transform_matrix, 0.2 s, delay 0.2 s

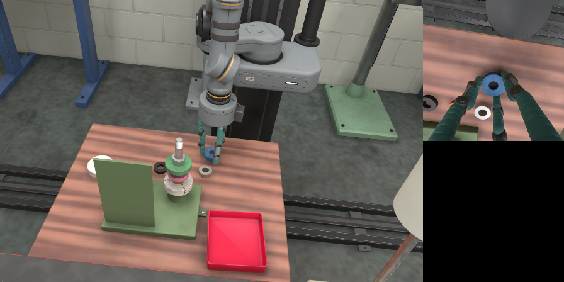R 350 -116 741, 0 0 -100, -78 63 0, 46. Base. Camera 1136 -118 1499, -74 0 -67, -7 99 8
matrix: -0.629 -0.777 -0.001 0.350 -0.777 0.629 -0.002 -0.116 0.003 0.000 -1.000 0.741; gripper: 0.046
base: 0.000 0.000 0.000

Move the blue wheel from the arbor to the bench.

matrix: -0.628 -0.778 -0.001 0.350 -0.778 0.628 -0.001 -0.116 0.002 0.000 -1.000 0.741; gripper: 0.061
